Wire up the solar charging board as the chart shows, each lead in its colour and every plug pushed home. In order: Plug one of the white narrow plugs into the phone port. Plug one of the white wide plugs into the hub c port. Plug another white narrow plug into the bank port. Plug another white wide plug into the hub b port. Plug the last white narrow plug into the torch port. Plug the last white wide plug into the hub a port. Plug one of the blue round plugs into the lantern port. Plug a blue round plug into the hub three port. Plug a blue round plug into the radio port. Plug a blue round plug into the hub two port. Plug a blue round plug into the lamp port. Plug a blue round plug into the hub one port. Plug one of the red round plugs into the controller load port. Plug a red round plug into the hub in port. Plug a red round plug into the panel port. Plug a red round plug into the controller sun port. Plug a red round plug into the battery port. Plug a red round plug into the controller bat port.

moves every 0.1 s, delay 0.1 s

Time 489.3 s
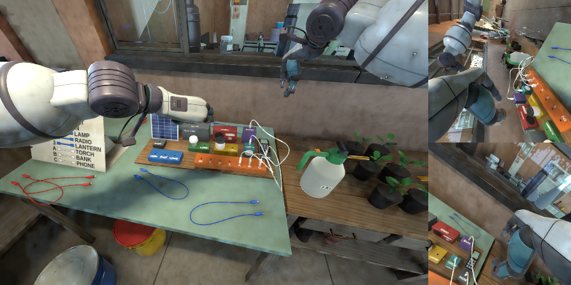C542 R565557390501600500515500599039t522517645i522599647m509554592e638528280 L487569355516568571401512510012t521465653i523419655m509446593e345540288

hold
hold
hold
hold
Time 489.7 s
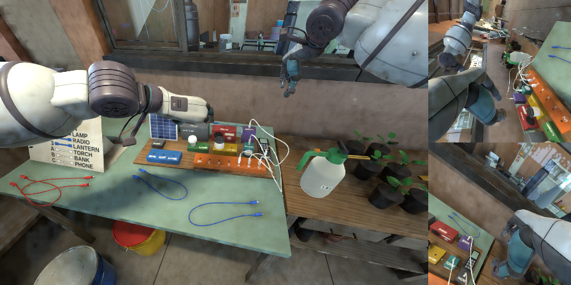C542 R565558390500600500515500599039t522517645i522599647m509554592e637528279 L487570355516569571401512510012t521465653i523419655m509446593e344539287

R500502503
R499507514500501500500t501503494i501496494
R496513525500503500500t502507488i502493489
R492519537500504500500t502509489i502491490
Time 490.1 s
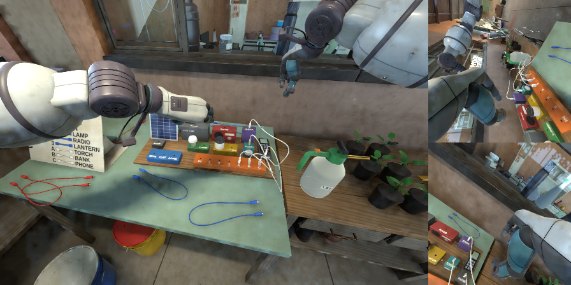C542 R565559392500600500516500599038t522518644i522598645m509554592e636528280 L487570355516569571401512510012t521465653i523419655m509446593e344539287

R490523545500505500500t501510494i502491495e471506529
R490526550501505500500t501510498i502490498e467507531
R491526551501506500500i501494499e465508529
R491527550501506500500i500495500e463510528
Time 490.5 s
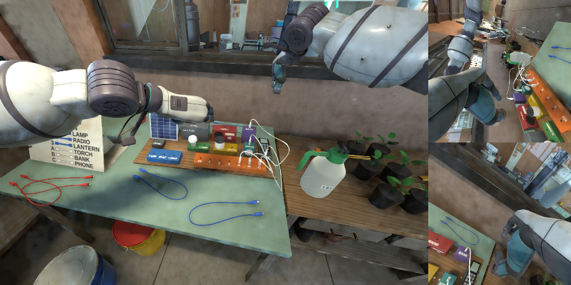C542 R562567409500600499522501597020t524530634i525586635m509554592e625531291 L487569355516569571401512510012t521465653i523419655m509446593e344539287

R491528549502506499500t500501500i500496500e461511527
R491535546502506499500e459516528
R492536544502506499500t499501500e459516524
R493543539502506499500t500503500e461519520
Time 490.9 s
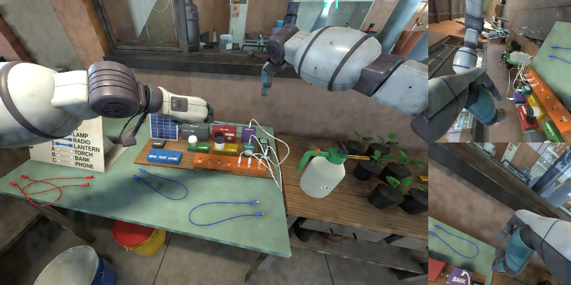C542 R559580429500600499530501595013t524534633i526580635m509554592e609536304 L487570355516569571401512510012t521465653i523419655m509446593e344539287

R494546534502505500500t500500499i500499500e462521519
R495551526502505500500t501502499i501496499m500500497e468524514
R497553520502506499500t500502500i500500501m500500501e471524511
R498555513502506499500t500501500i500499500m499500500
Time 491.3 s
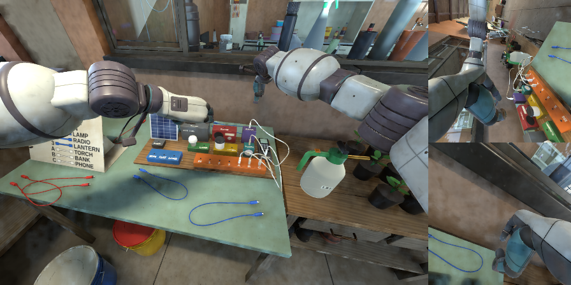C542 R556598443499600499537502593011t524535633i526578635m509554592e593544312 L487570355516569571401512510012t521465653i523419655m509446593e344539287

R498554509501505500500t500501501i500502501m499500502
R499551507501504500500i500501500
R499544506
R499537505
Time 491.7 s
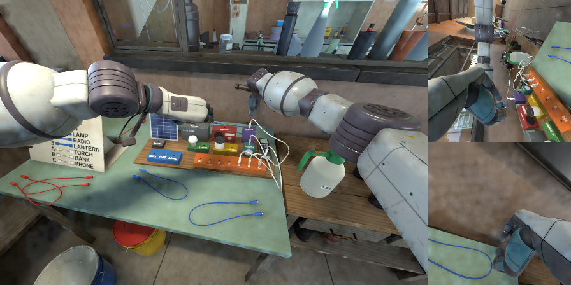C542 R556620447499600499544501590009t524537633i526579635m508554593e583555314 L487570355516569571401512510012t521465653i523419655m509446593e344539287

R499530503501501499500e487513501
R500518502e492506501
R500507501
hold
